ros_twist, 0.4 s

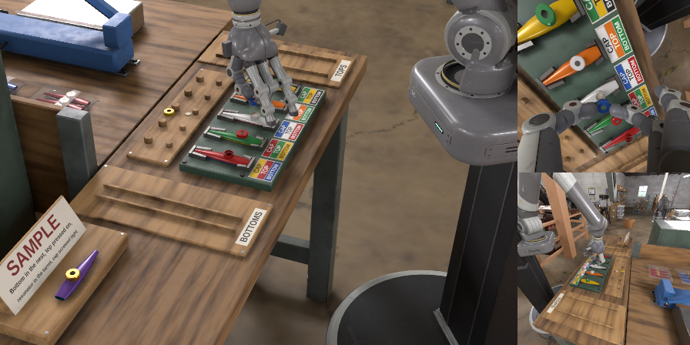R 449 -224 62, -7 15 -99, -40 90 16, 18, tips 0 -22 158, 30 95 176, 0 19 160, -30 95 176. Base. Camera 790 1213 976, -19 -78 -60, -97 23 1

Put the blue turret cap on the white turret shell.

twist: {linear: {x: -0.001, y: -0.002, z: -0.061}, angular: {x: 0.00, y: 0.00, z: 0.00}}
gripper: {position: 0.003}
thumb: {thumb_x: 0.000, thumb_y: 0.005, thumb_z: -0.003}
index: {index_x: 0.000, index_y: 0.000, index_z: 0.000}
middle: {middle_x: 0.000, middle_y: -0.006, middle_z: -0.003}
ring: {ring_x: 0.000, ring_y: 0.000, ring_z: 0.000}
cmd_vel: {linear: {x: 0.000, y: 0.000}, angular: {z: 0.000}}
